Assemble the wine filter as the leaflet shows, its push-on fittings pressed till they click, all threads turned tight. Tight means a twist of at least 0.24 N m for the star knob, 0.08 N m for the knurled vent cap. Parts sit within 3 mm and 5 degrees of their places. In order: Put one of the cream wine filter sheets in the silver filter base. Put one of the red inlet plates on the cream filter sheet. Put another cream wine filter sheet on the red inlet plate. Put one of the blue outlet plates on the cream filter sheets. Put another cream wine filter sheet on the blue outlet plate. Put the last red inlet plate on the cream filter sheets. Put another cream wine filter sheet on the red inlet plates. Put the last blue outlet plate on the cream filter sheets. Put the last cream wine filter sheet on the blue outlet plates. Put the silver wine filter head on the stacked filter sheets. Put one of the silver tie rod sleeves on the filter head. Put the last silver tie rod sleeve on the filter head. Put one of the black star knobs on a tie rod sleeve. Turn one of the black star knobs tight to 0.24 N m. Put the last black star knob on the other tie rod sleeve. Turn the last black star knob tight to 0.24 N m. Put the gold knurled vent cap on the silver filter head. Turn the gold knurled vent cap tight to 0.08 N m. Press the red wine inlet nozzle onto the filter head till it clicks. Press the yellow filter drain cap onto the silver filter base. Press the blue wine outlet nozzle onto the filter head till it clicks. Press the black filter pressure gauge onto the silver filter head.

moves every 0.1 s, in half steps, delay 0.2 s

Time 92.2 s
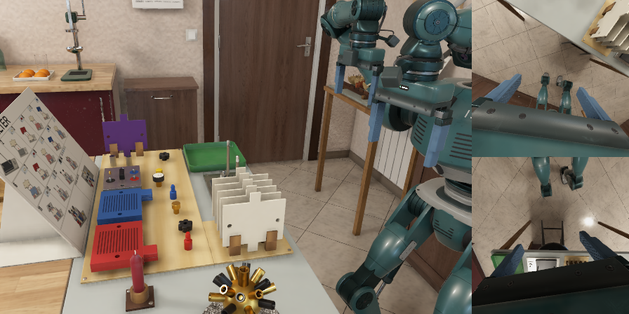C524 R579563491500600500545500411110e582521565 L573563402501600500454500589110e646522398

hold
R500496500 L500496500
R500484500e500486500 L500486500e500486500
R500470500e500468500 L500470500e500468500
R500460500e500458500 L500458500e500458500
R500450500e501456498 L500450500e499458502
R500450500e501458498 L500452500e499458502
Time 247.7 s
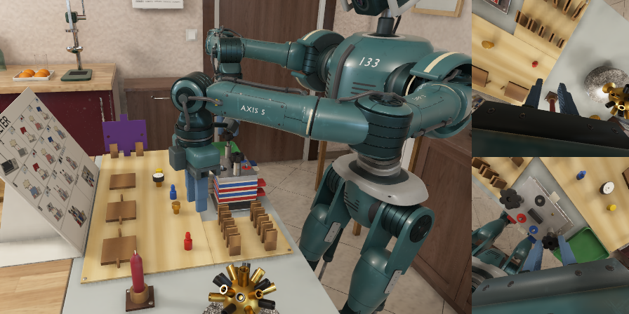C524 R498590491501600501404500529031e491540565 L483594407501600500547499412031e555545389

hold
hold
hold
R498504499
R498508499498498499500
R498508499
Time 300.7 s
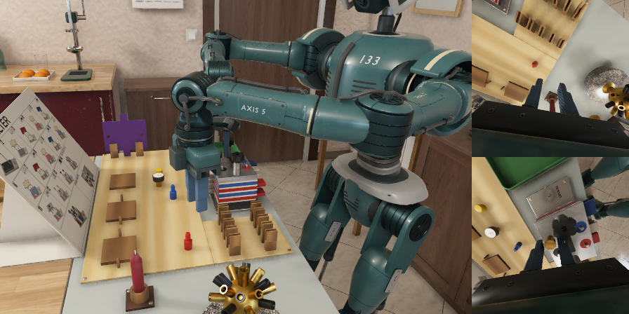C524 R492602483501600501598499517027e489542557 L483594407501600500547499412031e555545389

R500500500500590500500
R500500500500610500500
R500500500500614500500e501492498
R500500500500614500500
R500500500500614500500
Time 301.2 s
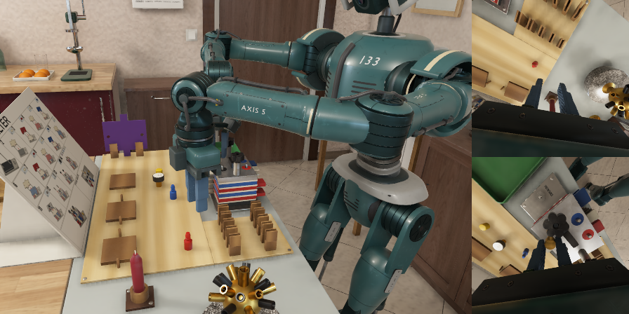C524 R492602483501600501589500455020e489540557 L483594407501600500547499412031e555545389

R500500500500614500500
R500500500500606500500e501494498
R500500500500566500500
R500500500500514500510
R500500500500456500507
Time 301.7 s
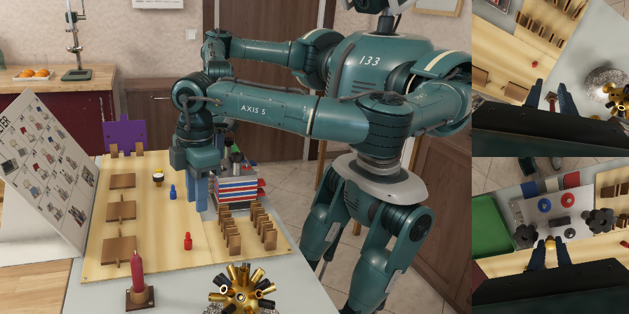C524 R492602483501600501509501400020e489539557 L483595407501600500547499412031e555545389

R500500500500410500500
R500500500500390500500e500502496
R500500500500386500500
R500500500500386500500
R500500500500386500500e500502500
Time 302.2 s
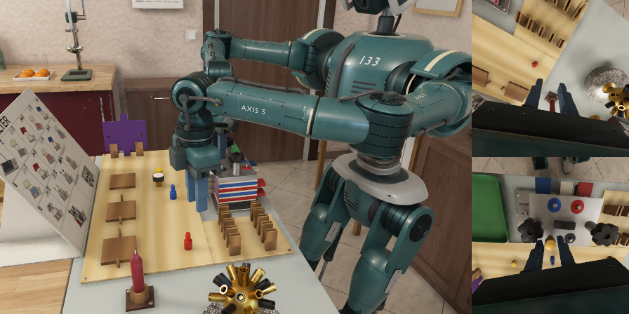C524 R492602483501600501558500418027e489540557 L483594407501600500547499412031e555545389

R500500500500386500500
R500500500500394500500
R500500500500434500500
R500500500500484500473
R500500500500544500500e501490498
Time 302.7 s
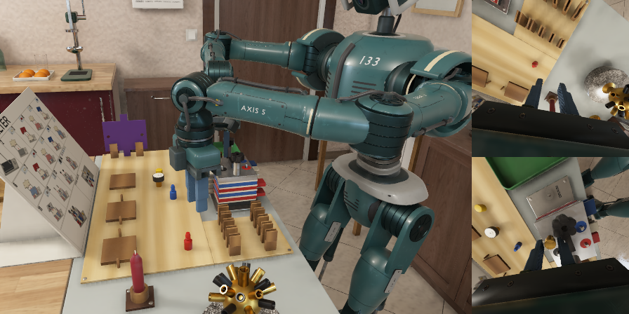C524 R492602482501600501599499511027e489542557 L483594407501600500547499412031e555545389

R500500500500592500500
R500500500500612500500
R500500500500614500500
R500500500502614501500e500494500
R500500500502614501500
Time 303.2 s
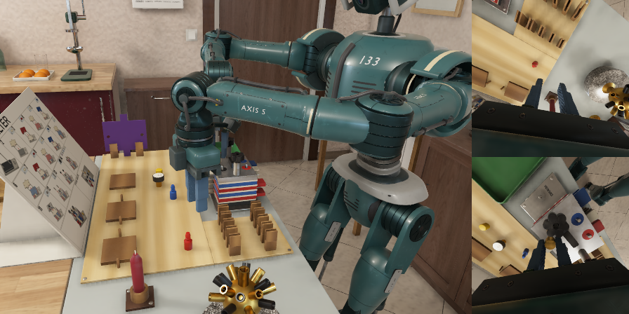C524 R492602483501600501594499465020e489541557 L483594407501600500547499412031e555545389

R500500500500612500500
R500500500500604500500e501494498
R500500500500566500500
R500500500500518500510
R500500500500456500507
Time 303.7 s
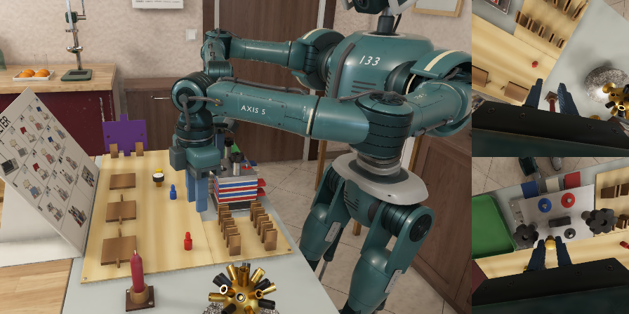C524 R492602483501600501515501401020e489540557 L483595407501600500547499412031e555545389

R500500500500408500500
R500500500500390500500e500498500
R500500500500388500500
R500500500500388500500
R500500500500386500500
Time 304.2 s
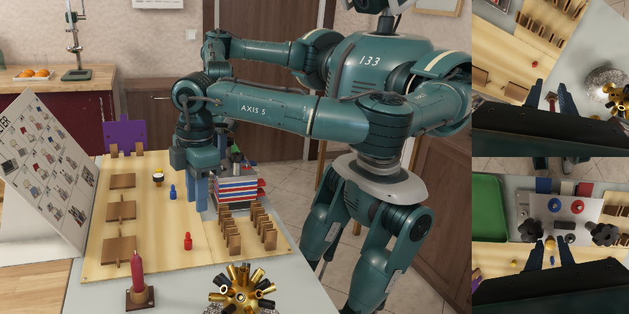C524 R492602483501600501558500419027e489540557 L483594407501600500547499412031e555545389

R500500500500386500500e500498500
R500500500500394500500
R500500500500434500500
R500500500500484500473
R500500500500544500500
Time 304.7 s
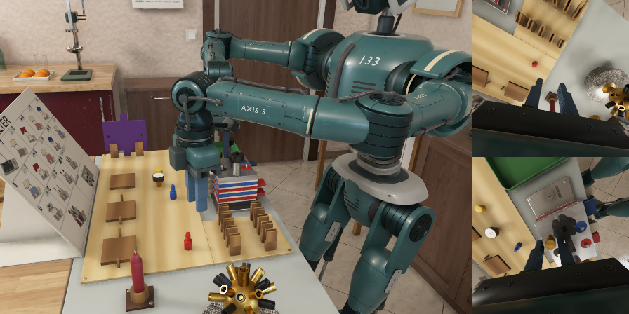C524 R492602483501600501599499511027e489541557 L483594407501600500547499412031e555545389

R500500500500590500500
R500500500500610500500e501492498
R500500500500614500500
R500500500500614500500
R500500500500614500500
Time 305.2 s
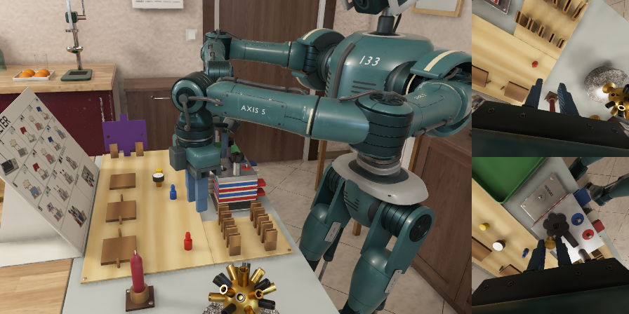C524 R492602482501600501594500465020e489540557 L483594407501600500547499412031e555545389

R500500500500614500500e501492498
R500500500500606500500
R500500500500566500500
R500500500500524500500
hold
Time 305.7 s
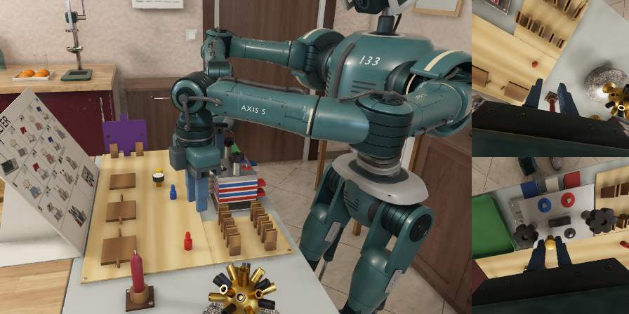C524 R491602483501600501515501401020e489539557 L483594407501600500547499412031e555545389

hold
R500500500500452500510
R500500500500404500507
R500500500500386500500e500500500
R500500500500386500500
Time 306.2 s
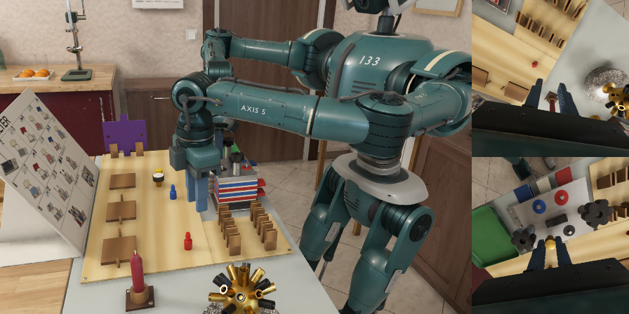C524 R491602483501600501519501402021e489540557 L483594407501600500547499412031e555545389

R500500500500386500500
R500500500500386500500
R500500500500386500500e500498500
R500500500500396500500
R500500500500434500500
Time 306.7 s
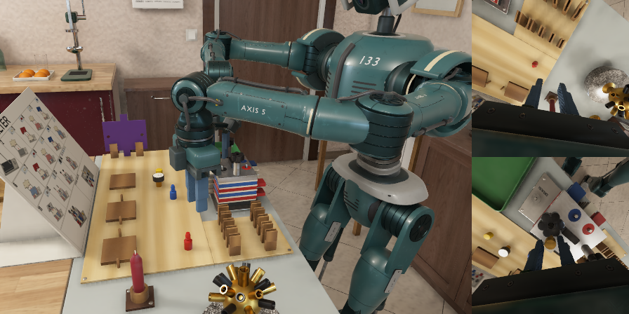C524 R491602483501600501598499481027e489541557 L483594407501600500547499412031e555545389

R500502500500484500473
R500500500500544500500
R500500500500592500500
R500500500500610500500e501492498
R500500500500612500500
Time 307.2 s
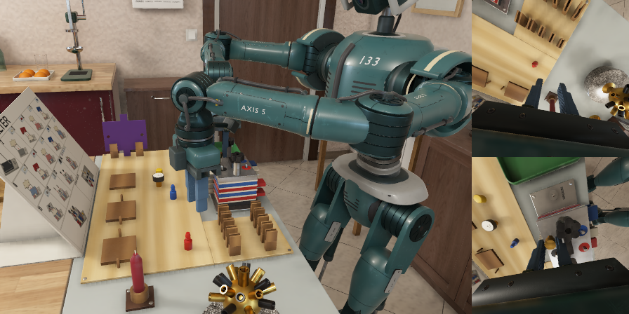C524 R492602483501600501600499506021e489541557 L483594407501600500547499412031e555545389

R500500500502614501500
R500500500500614500500
R500500500500614500500e501492498
R500500500500606500500
R500500500500566500500
